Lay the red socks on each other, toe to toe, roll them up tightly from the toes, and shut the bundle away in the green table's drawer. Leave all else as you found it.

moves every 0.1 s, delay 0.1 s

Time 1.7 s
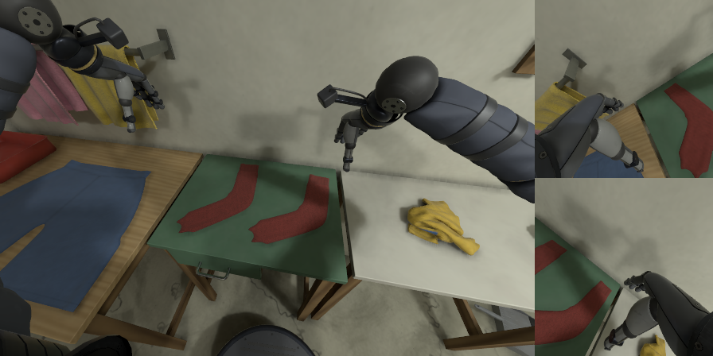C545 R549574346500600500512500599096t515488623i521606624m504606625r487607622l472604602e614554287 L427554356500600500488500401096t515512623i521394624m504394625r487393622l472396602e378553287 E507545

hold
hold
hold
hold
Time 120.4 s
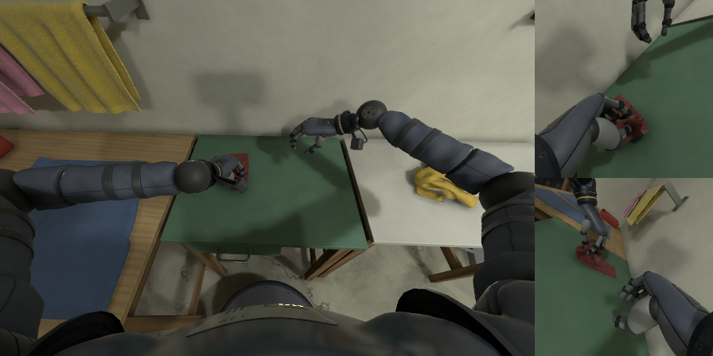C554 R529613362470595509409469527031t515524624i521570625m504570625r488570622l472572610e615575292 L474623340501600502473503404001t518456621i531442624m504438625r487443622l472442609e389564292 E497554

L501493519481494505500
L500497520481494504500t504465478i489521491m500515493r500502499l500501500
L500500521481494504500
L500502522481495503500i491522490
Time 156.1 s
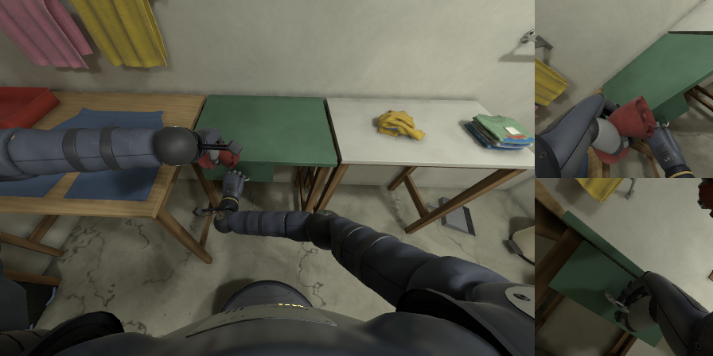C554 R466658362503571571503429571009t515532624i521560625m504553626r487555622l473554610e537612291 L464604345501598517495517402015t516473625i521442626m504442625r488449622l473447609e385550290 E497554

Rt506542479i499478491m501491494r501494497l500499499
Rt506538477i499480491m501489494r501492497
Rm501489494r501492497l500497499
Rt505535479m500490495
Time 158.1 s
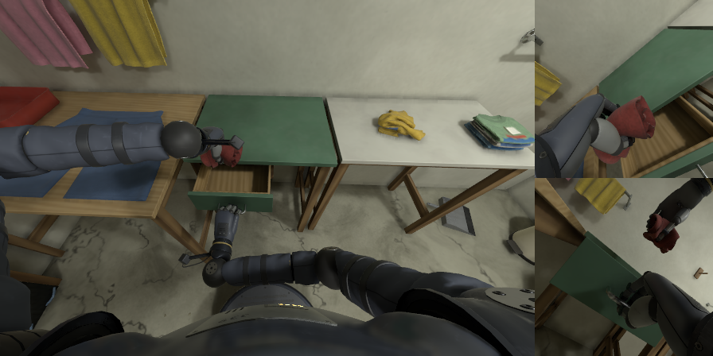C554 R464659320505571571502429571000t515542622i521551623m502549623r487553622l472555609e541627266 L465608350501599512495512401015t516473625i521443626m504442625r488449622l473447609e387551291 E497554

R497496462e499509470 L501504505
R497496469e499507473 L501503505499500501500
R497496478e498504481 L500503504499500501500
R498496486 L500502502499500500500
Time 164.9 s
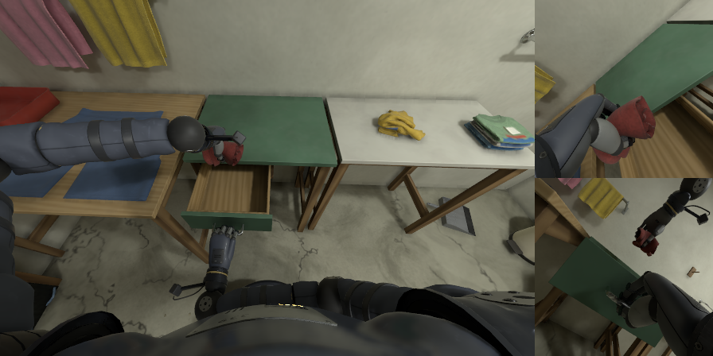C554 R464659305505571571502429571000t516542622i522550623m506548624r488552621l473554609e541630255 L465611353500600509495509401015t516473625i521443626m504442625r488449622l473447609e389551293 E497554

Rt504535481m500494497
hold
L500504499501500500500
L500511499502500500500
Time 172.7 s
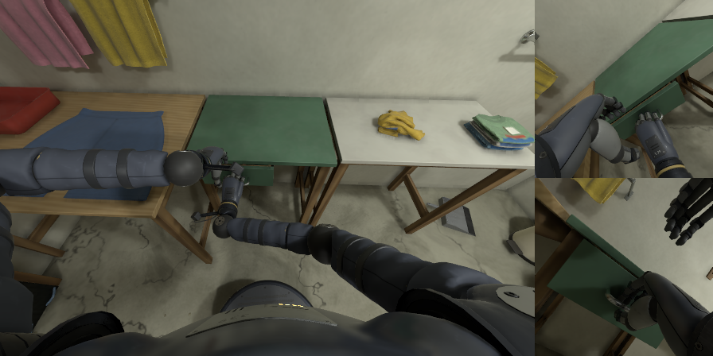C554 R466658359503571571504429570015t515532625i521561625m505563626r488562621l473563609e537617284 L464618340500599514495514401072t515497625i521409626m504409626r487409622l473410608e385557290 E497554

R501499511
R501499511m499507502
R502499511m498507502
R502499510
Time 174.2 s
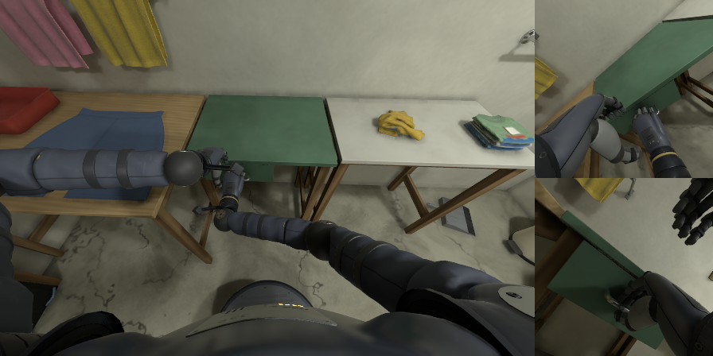C554 R466657362503570571503429570021t515530625i521564625m503568627r488564621l473566609e537616285 L464618340501599514495514401072t515497625i521409626m504409626r487409622l473410608e385557289 E497554

Rt500495500i500504500m500511500r500504500l500504500
R500500499m500503499r500503500l500503500
Rm500494499
R500499500t500495500i500505500m501496499r500505500l500505500
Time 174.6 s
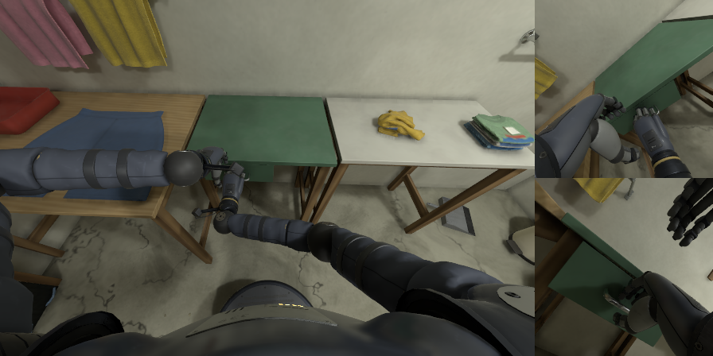C554 R466657361503571571503429571033t515525625i521568625m503577626r488569621l473571609e537616285 L464618340501599514495514401072t515497625i521409626m504409626r487409622l473410608e385557290 E497554

R500497497t500491500i500509500m501502499r500509500l500509500
R500495494m500504499e503499502
R500491490l500505500e506497506
R499486487e507496508
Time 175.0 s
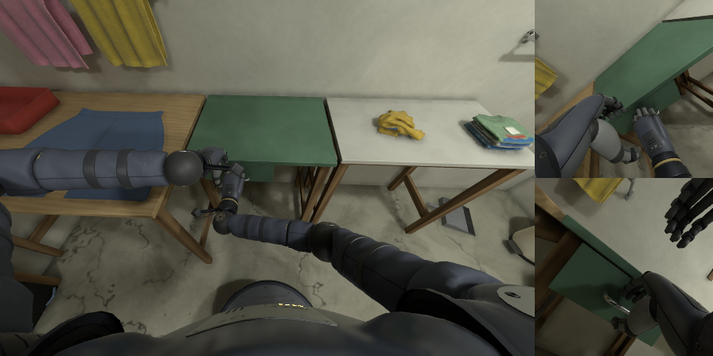C554 R466655359503571571503429571045t515517625i521576626m504577625r488577622l473579609e539616286 L464618340501599514495514401072t515497625i521409626m504409626r487409622l473410608e385557289 E497554

R499484484e507499505
R500484484t500497500i500503500m500503500r500503500l500503500
R500484483t500494500i500506500m500506500r500506500l500504500
R499485482t500495500m500505500r500505500l500504500
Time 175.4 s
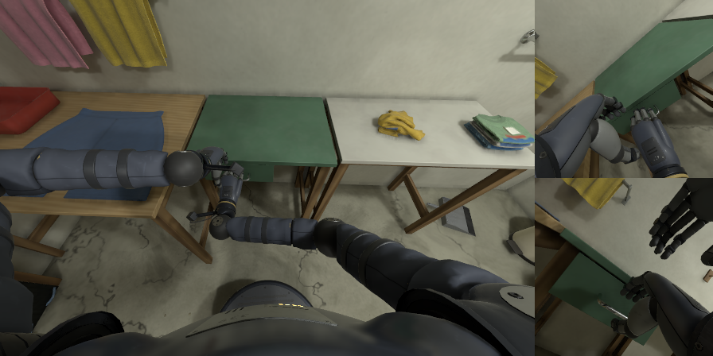C554 R466648352503571571503429571049t515515625i521579626m504579625r488579621l472581609e542616287 L464618340501599514495514401072t515497625i521409626m504409626r487409622l473410608e385557289 E497554

R499487482l500503500
R499490482
R499494486
R499496491
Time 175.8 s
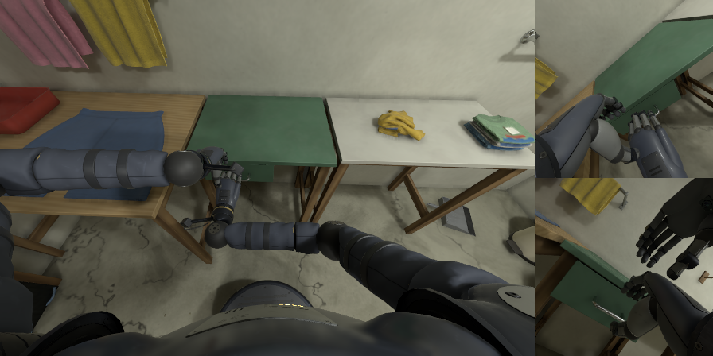C554 R465643344503571571503429571057t515511625i521583625m504583625r488583621l472585609e543618285 L464618340501599514495514401072t515497625i521409626m504409626r487409622l473410608e385557289 E497554

hold
R500499499
hold
hold
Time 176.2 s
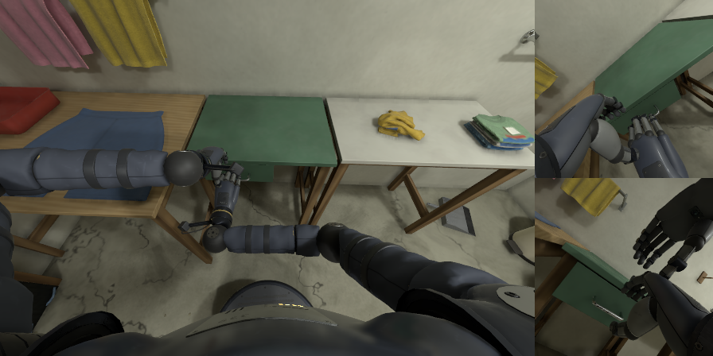C554 R465643343503571571503429571057t515511625i521583625m504583625r488583621l472585609e543618285 L464618340501599513495513401073t515497624i521409626m504409626r487409622l473410608e385557289 E497554

R500500499
hold
hold
hold
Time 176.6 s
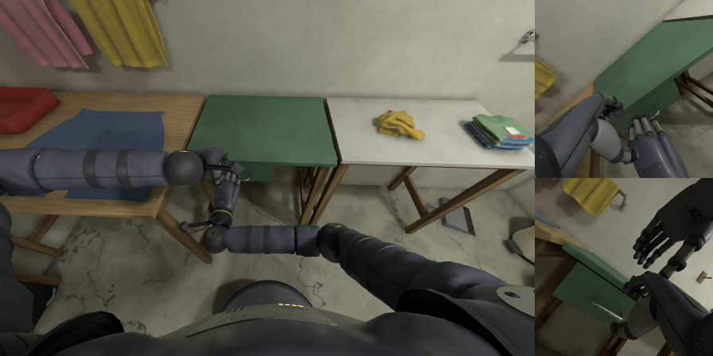C554 R465643343503571571503429571057t515511625i521583625m504583625r488583621l472585609e543618285 L464618340500599513495514401073t515497624i521409626m504409626r487409622l473410608e385557290 E497554

Lt501500500
hold
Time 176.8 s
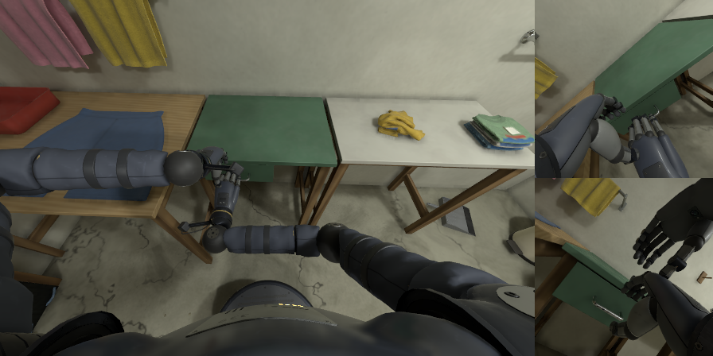C554 R465643343503571571503429571057t515511625i521583625m504583625r488583621l472585609e543618285 L464618340500599513495513401073t515497624i521409626m504409626r487409622l473410608e385557290 E497554

hold
hold
Lt500499500
done
